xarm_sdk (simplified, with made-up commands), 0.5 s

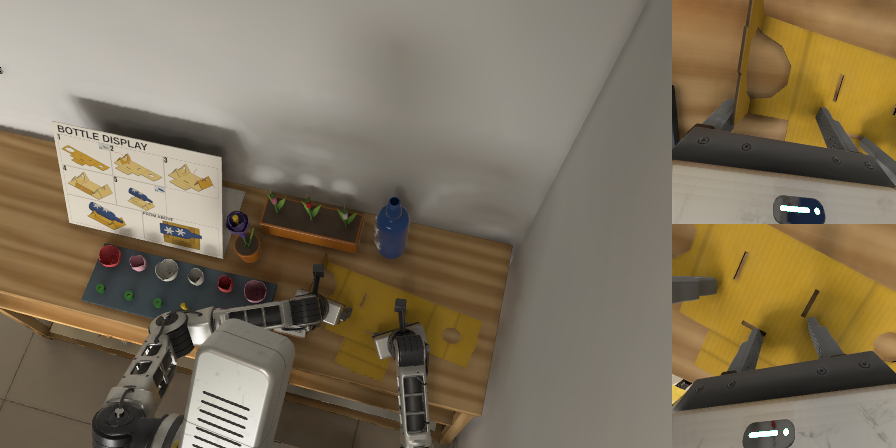R 444 -188 18, 37 23 -90, 53 -85 0, 64. L 474 -22 19, 38 -8 -92, -14 -99 3, 96. Camera 15 -240 1673, 37 14 -92, 26 -97 -4
right.set_servo_cartesian([443.7, -187.6, 17.7, 179.9, -25.7, 32.0])
right.set_gripper_position(495)
left.set_servo_cartesian([473.8, -21.8, 18.5, 177.8, -22.6, -7.0])
left.set_gripper_position(745)

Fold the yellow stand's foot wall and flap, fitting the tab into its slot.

right.set_servo_cartesian([442.9, -187.4, 7.7, 180.0, -25.0, 32.0])
left.set_servo_cartesian([471.7, -40.9, 55.4, 177.2, -22.5, -7.1])
left.set_gripper_position(734)
